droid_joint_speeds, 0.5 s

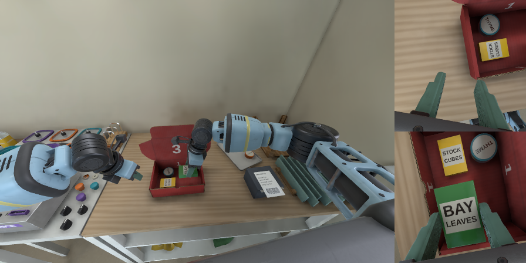R joints 89 28 -90 96 85 -71 -17, 459 -48 975, 3 27 -96, 100 -9 0, 51. L joints 82 47 -76 121 66 -82 44, 435 160 1020, 30 -16 -94, -47 -88 0, 40. Torso joints 511. Base. Camera 106 -17 1450, 78 -15 -61, -19 -98 0

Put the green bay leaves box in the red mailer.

[-0.21, -0.03, -0.08, -0.13, -0.17, 0.17, -0.07, 0.56, 0.00, 0.00, 0.00, 0.00, 0.00, 0.00, 0.00, 0.64, 0.000, 0.000, 0.000, 0.000]
